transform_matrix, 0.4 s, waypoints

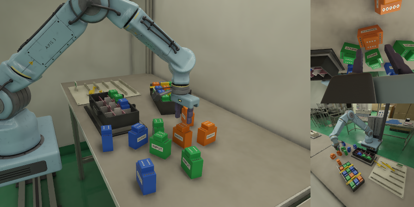R 593 -196 103, 0 -1 -100, 14 -99 1, 48. Base. Camera 170 -791 441, 44 81 -38, 88 -47 1
matrix: 0.990 0.142 0.000 0.593 0.142 -0.990 -0.010 -0.196 -0.002 0.009 -1.000 0.103; gripper: 0.048
base: 0.000 0.000 0.000

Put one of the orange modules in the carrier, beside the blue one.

matrix: 0.990 0.142 0.003 0.595 0.142 -0.990 -0.003 -0.201 0.003 0.003 -1.000 0.068
